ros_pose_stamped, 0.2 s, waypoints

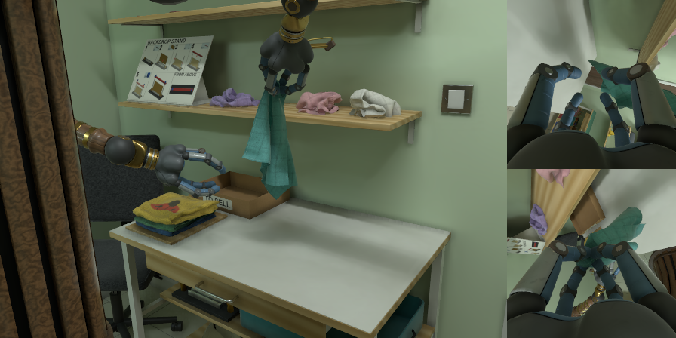R 624 -52 499, 43 51 -74, -88 5 -47, 3, tips 0 -13 174, 10 -2 172, -1 10 172, -10 0 173. L 546 133 239, 74 -55 -39, 66 46 60, 59, tips 0 39 179, 39 0 179, 0 -40 179, -39 0 179. Base. Camera -357 -725 617, 76 59 -28, 61 -79 -4
right_pose: {position: {x: 0.6244, y: -0.0516, z: 0.4994}, orientation: {x: -0.689, y: 0.631, z: 0.016, w: 0.357}}
right_gripper: {position: 0.0032}
right_thumb: {thumb_x: 0.0000, thumb_y: -0.0130, thumb_z: 0.1739}
right_index: {index_x: 0.0100, index_y: -0.0022, index_z: 0.1722}
right_middle: {middle_x: -0.0007, middle_y: 0.0099, middle_z: 0.1725}
right_ring: {ring_x: -0.0101, ring_y: 0.0000, ring_z: 0.1726}
left_pose: {position: {x: 0.5459, y: 0.1327, z: 0.2391}, orientation: {x: 0.519, y: 0.652, z: 0.016, w: 0.553}}
left_gripper: {position: 0.0591}
left_thumb: {thumb_x: 0.0000, thumb_y: 0.0392, thumb_z: 0.1791}
left_index: {index_x: 0.0395, index_y: 0.0003, index_z: 0.1793}
left_middle: {middle_x: -0.0003, middle_y: -0.0395, middle_z: 0.1790}
left_ring: {ring_x: -0.0394, ring_y: -0.0002, ring_z: 0.1789}
base: {forward: 0.0000, left: 0.0000, turn_left: 0.000}

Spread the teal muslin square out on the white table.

right_pose: {position: {x: 0.6244, y: -0.0511, z: 0.4998}, orientation: {x: -0.689, y: 0.631, z: 0.016, w: 0.357}}
right_gripper: {position: 0.0000}
right_thumb: {thumb_x: 0.0000, thumb_y: 0.0001, thumb_z: 0.1654}
right_index: {index_x: -0.0091, index_y: -0.0001, index_z: 0.1587}
right_middle: {middle_x: 0.0000, middle_y: -0.0098, middle_z: 0.1591}
right_ring: {ring_x: 0.0108, ring_y: 0.0001, ring_z: 0.1584}
left_pose: {position: {x: 0.5450, y: 0.1287, z: 0.2316}, orientation: {x: 0.542, y: 0.627, z: 0.029, w: 0.559}}
left_thumb: {thumb_x: 0.0000, thumb_y: 0.0384, thumb_z: 0.1791}
left_index: {index_x: 0.0389, index_y: 0.0003, index_z: 0.1793}
left_middle: {middle_x: -0.0003, middle_y: -0.0390, middle_z: 0.1789}
left_ring: {ring_x: -0.0395, ring_y: -0.0002, ring_z: 0.1788}
